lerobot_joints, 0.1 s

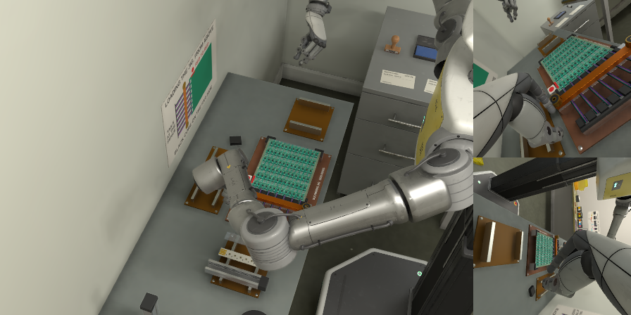R joints 31 87 -45 97 142 -68 -147, 513 -426 211, 48 43 -77, -67 74 0, 3, tips 16 37 135, 17 65 136, 7 47 80, -11 43 71. L joints 63 41 -82 90 101 -43 -50, 597 67 69, -1 0 -100, 12 99 0, 16, tips 14 -26 134, 17 -70 134, 7 -47 80, -11 -44 71. Torso joints 821. Base. Camera 318 1043 1465, 17 -62 -77, -96 -28 1
{"right_j1.pos": 31.0, "right_j2.pos": 86.5, "right_j3.pos": -44.7, "right_j4.pos": 96.5, "right_j5.pos": 142.2, "right_j6.pos": -68.1, "right_j7.pos": -147.3, "right_grip.pos": 3, "right_thumb_x.pos": 16.2, "right_thumb_y.pos": 36.8, "right_thumb_z.pos": 134.7, "right_index_x.pos": 17.3, "right_index_y.pos": 64.6, "right_index_z.pos": 135.8, "right_middle_x.pos": 6.5, "right_middle_y.pos": 47.4, "right_middle_z.pos": 79.9, "right_ring_x.pos": -10.7, "right_ring_y.pos": 43.3, "right_ring_z.pos": 70.9, "left_j1.pos": 62.7, "left_j2.pos": 40.9, "left_j3.pos": -82.2, "left_j4.pos": 90.2, "left_j5.pos": 101.5, "left_j6.pos": -42.6, "left_j7.pos": -49.6, "left_grip.pos": 16, "left_thumb_x.pos": 14.5, "left_thumb_y.pos": -25.7, "left_thumb_z.pos": 134.1, "left_index_x.pos": 16.5, "left_index_y.pos": -69.5, "left_index_z.pos": 134.2, "left_middle_x.pos": 7.0, "left_middle_y.pos": -46.6, "left_middle_z.pos": 80.2, "left_ring_x.pos": -10.7, "left_ring_y.pos": -43.8, "left_ring_z.pos": 71.0, "t1.pos": 821.3, "forward.pos": 0.0, "left.pos": 0.0, "turn_left.pos": 0.0}

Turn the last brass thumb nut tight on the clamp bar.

{"right_j1.pos": 30.9, "right_j2.pos": 86.7, "right_j3.pos": -44.7, "right_j4.pos": 96.7, "right_j5.pos": 142.3, "right_j6.pos": -68.0, "right_j7.pos": -147.3, "right_grip.pos": 3, "right_thumb_x.pos": 16.1, "right_thumb_y.pos": 37.0, "right_thumb_z.pos": 134.7, "right_index_x.pos": 16.8, "right_index_y.pos": 64.6, "right_index_z.pos": 136.0, "right_middle_x.pos": 6.5, "right_middle_y.pos": 47.3, "right_middle_z.pos": 79.4, "right_ring_x.pos": -10.7, "right_ring_y.pos": 43.3, "right_ring_z.pos": 70.3, "left_j1.pos": 63.4, "left_j2.pos": 41.9, "left_j3.pos": -86.6, "left_j4.pos": 95.6, "left_j5.pos": 89.8, "left_j6.pos": -34.4, "left_j7.pos": -30.6, "left_grip.pos": 18, "left_thumb_x.pos": 14.3, "left_thumb_y.pos": -25.8, "left_thumb_z.pos": 134.1, "left_index_x.pos": 15.6, "left_index_y.pos": -75.0, "left_index_z.pos": 135.5, "left_middle_x.pos": 6.8, "left_middle_y.pos": -46.7, "left_middle_z.pos": 79.6, "left_ring_x.pos": -10.7, "left_ring_y.pos": -43.6, "left_ring_z.pos": 70.8, "t1.pos": 821.2, "forward.pos": 0.0, "left.pos": -0.1, "turn_left.pos": 0.0}
